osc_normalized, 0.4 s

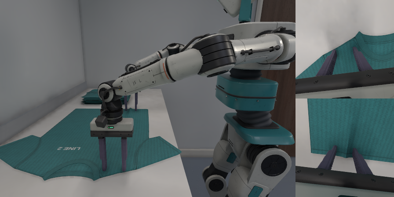R 602 -292 15, 1 0 -100, 100 4 1, 52. L 572 328 15, 0 0 -100, 100 4 0, 54. Base. Camera 432 874 399, 5 -96 -26, -100 -5 1

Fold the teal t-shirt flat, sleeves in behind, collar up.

[0.002, 0.000, 0.000, 0.000, -0.005, 0.001, 0.15, 0.000, 0.000, 0.000, 0.000, 0.000, 0.000, 0.16, 0.000, 0.000, 0.000]
